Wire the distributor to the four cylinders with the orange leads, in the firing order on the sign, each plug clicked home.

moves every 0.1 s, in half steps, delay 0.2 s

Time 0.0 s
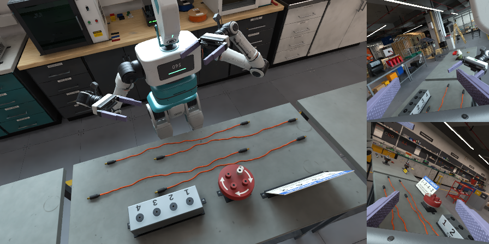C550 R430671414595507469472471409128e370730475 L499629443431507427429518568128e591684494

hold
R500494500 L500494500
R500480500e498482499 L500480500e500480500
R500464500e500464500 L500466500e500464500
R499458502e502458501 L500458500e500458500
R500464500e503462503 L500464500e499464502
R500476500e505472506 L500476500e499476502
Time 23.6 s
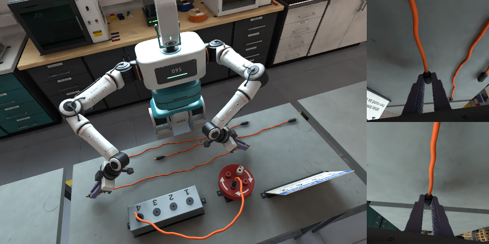C550 R376729343434573480519491402016e368653403 L560728398565574515468509594016e567644431

R529458511482524487500 L517460521479470503500
R531460511482524487500 L515460519477470502500
R533462510482524485500e497484504 L515462517476470500500
R535462508480522484500e500484502 L516464515476472500500
R537462506480522484500e500486502 L514466511475474502500
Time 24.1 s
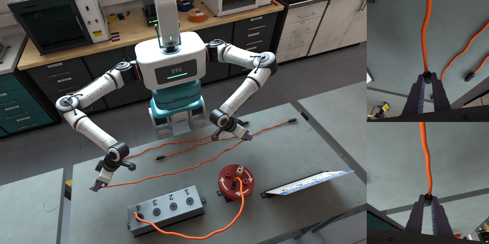C550 R383719346439577482497475403016e367650404 L564718403559579516445525579016e575638437

R538464504481522483500e500488502 L513466508475474502500
R540464501479522482500e502488500 L511466504473474502500
R542466501479520482500 L510466500473476502500
R545466497479520482500 L509468495471476501500e517478529
R547466496479520480500 L507470493471478503500
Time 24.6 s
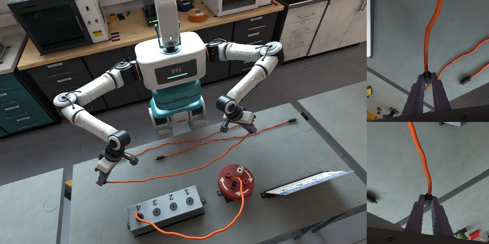C550 R395708347449583477470457415016e367646404 L568708405554583509426543552016e585632448

R550468494477518478500 L504470489471480503500
R550470490475518478500 L503470482469480503500
R551472486477518478500 L500472476467482503500
R553472485478516476500 L497474469467484505500
R556474481478516476500 L494476464466484506500
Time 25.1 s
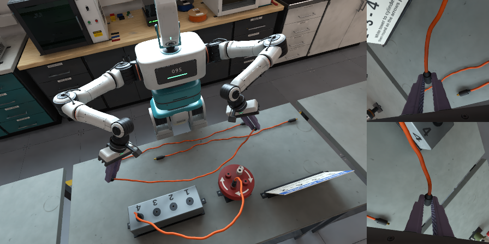C550 R407700345460586468448450431016e368644404 L569700402552586497417551525016e588628453

R557478477478516476500 L491476460466486506500
R557482473478514474500 L488478453466488506500
R560484472476512472500 L485480445466490508500
R560486468479512470500 L480482438465492512500
R561490464481510470500e512500492 L477484433465494512500e497500495
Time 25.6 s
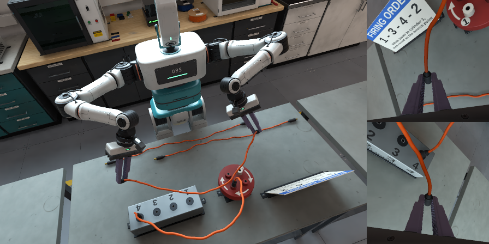C550 R425693338476585453425453453016e372643401 L566693389548584474412548495016e589627456

R562494460481510470500e512502492 L472488426467496515500e493502491
R562498458481510468500 L467492419467498517500
R562506456483508467500 L464496413466500519500
R559512453485506467500 L460500410468502521500
R557518451488506465500 L457504407470504523500
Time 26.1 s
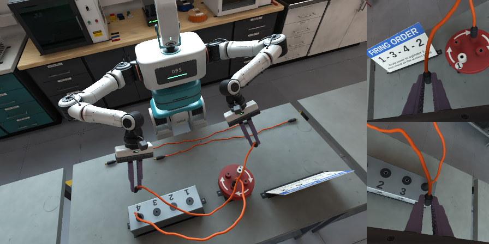C550 R440692329493580441411468467016e376644399 L559690370538579453408532479016e588628454

R555524452488504465500 L455510407472504524500
R545532459491504470500 L459516418476504524500
R532536467494502477500 L466520435480506521500e493524483
R520530479495502483500 L478520460487504514500e499520492
R512526490498500488500 L488516478492502509500e501520494
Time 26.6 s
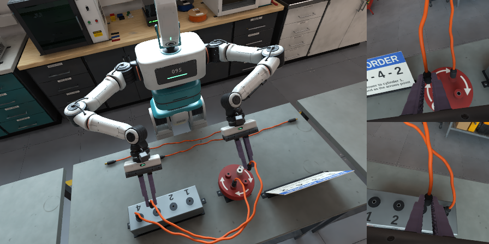C550 R454699316513574433404493474016e379652396 L547693347520571433403506476016e585636447

R505518497499500494500 L494512489495502505500e502512498
R500510498 L498508498
hold
R500502500
hold
